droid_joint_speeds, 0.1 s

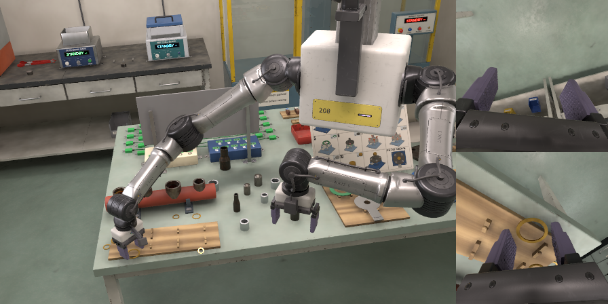R joints 36 53 -49 49 -110 67 -86, 487 -602 33, 0 0 -100, 97 -26 0, 54. L joints 71 10 -82 99 72 -97 86, 445 -54 271, 0 0 -100, 0 100 0, 94. Torso joints 470. Base. Camera 1378 212 1045, -78 -38 -50, -41 91 -6

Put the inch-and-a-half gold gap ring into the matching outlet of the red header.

[0.01, -0.09, -0.01, -0.18, 0.00, -0.07, -0.10, 0.43, 0.00, 0.00, 0.00, 0.00, 0.00, 0.00, 0.00, 0.00, 0.000, 0.000, 0.000, 0.00]
